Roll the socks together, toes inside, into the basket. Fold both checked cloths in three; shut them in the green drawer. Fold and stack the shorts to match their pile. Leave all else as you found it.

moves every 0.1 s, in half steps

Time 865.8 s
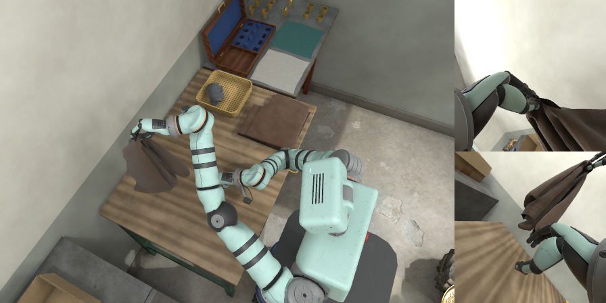C560 R473787376454588509414453517044t512511604i518568605m503567605e549806414 L423707382430571491570571509000t511470605i518459605m504456607e487729325

R502500498e508494500 L505486495e508484500
Re517484503 L507476494500498502500e512470499
Re522474508 L509468494e516462499
Re526468509 L507464494e521458502
Re530462508 L505462495e525454503
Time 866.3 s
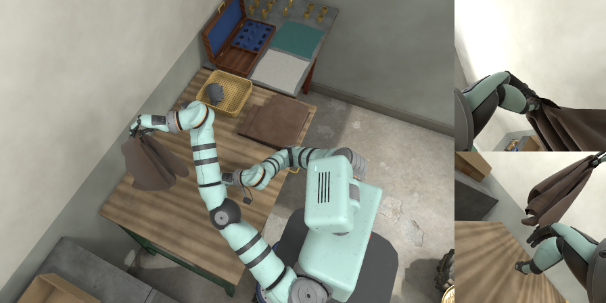C560 R473788376454588510414453517044t512511604i518568605m503567605e554802415 L423701382429570490569572510000t511470605i518459605m504456607e491721324

Re530460508 L501462496e525452503
R502498498e526462507 L501466496e525454503
Re521466504 L502470498e526458505
Re517472503 L502474498e526464507
R502496498e511480502 L501482496e520474506
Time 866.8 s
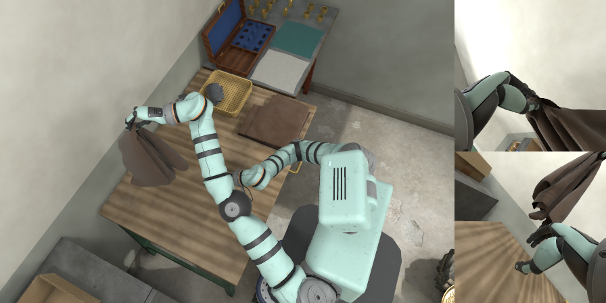C560 R473788376454588510414453517044t512511604i518568605m503567605e561792416 L423692382429570490569571510000t511470605i518459605m504456607e498709325

Re504488501 L501490496
hold
hold
hold
hold
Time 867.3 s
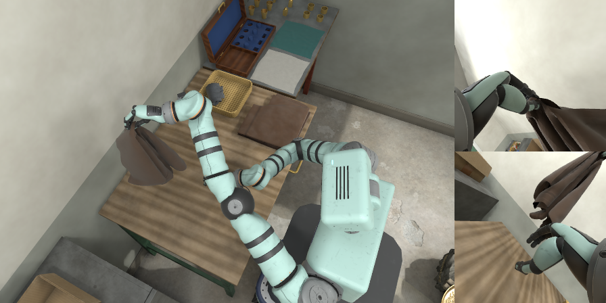C560 R473788376454588509414453517044t512511604i518568605m503567605e562791416 L423692382429570490569571510000t511470605i518459605m504456607e499707326

hold
hold
hold
hold
hold
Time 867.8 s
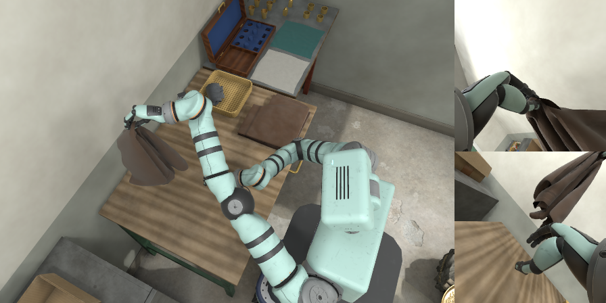C560 R473787376454588509414453517044t512511604i518568605m503567605e562791416 L423691382429570490569571510000t511470605i518459605m504456607e499707326

hold
hold
hold
hold
hold
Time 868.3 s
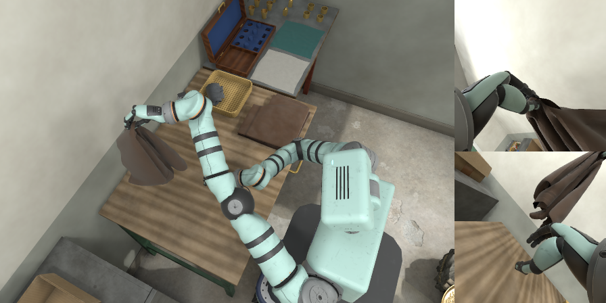C560 R473787376454588509414453517044t512511604i518568605m503567605e562791416 L423691382429570490569571510000t511470605i518459605m504456607e499707326

hold
hold
hold
hold
hold
hold
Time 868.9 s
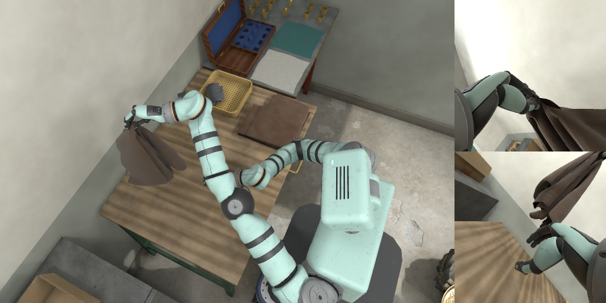C560 R473787376454588509414453517044t512511604i518568605m503567605e562791416 L423691382429570490569571510000t511470605i518459605m504456607e499707326

L509492492
L516486488
L523478483500500498500
L528474480
L532470477
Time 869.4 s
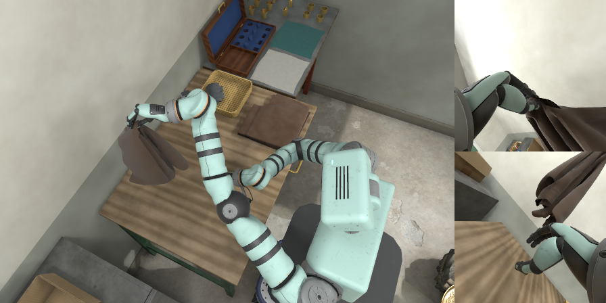C560 R473787376454588509414453517044t512511604i518568605m503567605e562791416 L427688380430571490570571510000t511470605i518459605m504456607e495708323

L534468478
L534468478502500500500
L534468478
L533470481
L531472483500500498500
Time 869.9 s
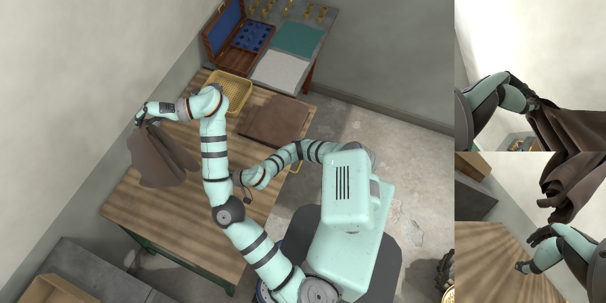C560 R473787376454588509414453517044t512511604i518568605m503567605e562791416 L435680375430571491570571510000t511470605i518459605m504456607e493708321

L525478484
L518482488
L509490492i497522488
L505494495
hold
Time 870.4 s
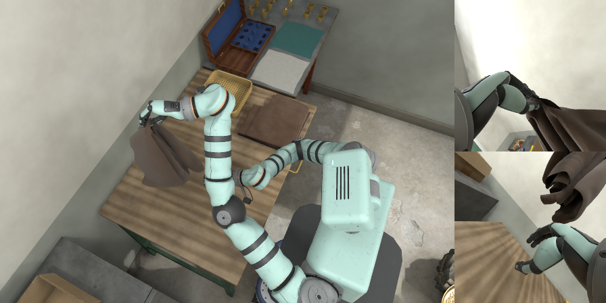C560 R473787376454588509414453517044t512511604i518568605m503567605e562791416 L439677374431571491571570510000t511470605i518459605m504456607e493707321

hold
hold
hold
hold
hold
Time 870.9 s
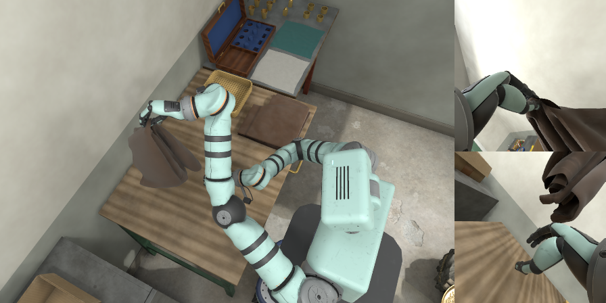C560 R473787376454588509414453517044t512511604i518568605m503567605e562791416 L439677374431571491571570510000t511470605i518459605m504456607e493707321

hold
R501496496507500503500t500499500i500501500m500501500
R499494494513498503500t500495500i500504500m500505500
R498494490519498504500
R496494489524496507500i500503500
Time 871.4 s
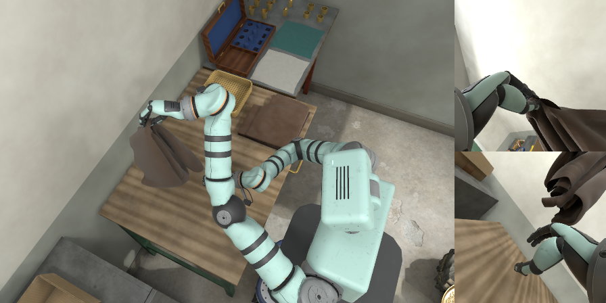C560 R473787376451586517415449512050t512508604i518570605m503571605e560790416 L439677374431571491571570510000t511470605i518459605m504456607e493707321

R496492489526496509500
R496492489529496510500
R495492487531494510500
R496494489531494510500
R496494489531496510500e486482509
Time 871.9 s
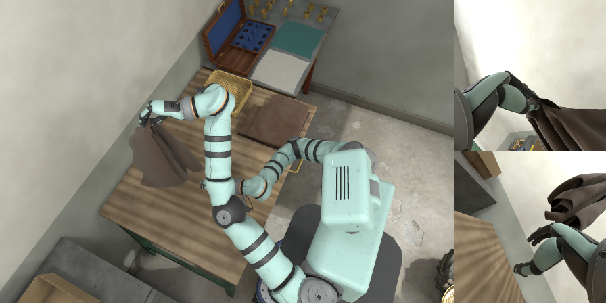C560 R471785374443573536420441493053t512507604i518572605m503572605e558788417 L439677374431571491571570510000t511470605i518459605m504456607e493707321

R496494489531496510500
R496494489530494508500
R494494489530494508500
R494494489531496510500
R496494489529496510500
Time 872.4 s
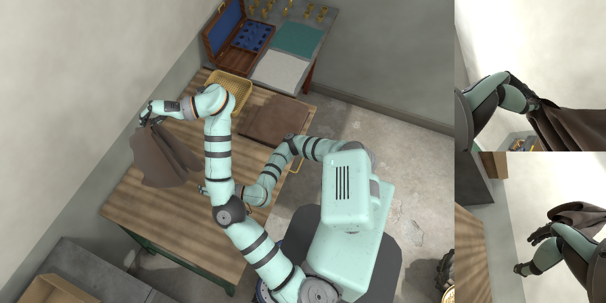C560 R468784372435554553426439471053t512507604i518572605m503572605e554784418 L439677374431571491571570510000t511470605i518459605m504456607e493707321

R496494489529494510500
R494494489531494510500e483476508
R494494491530496508500e481476506
R494494491530496508500
R496494489530494508500
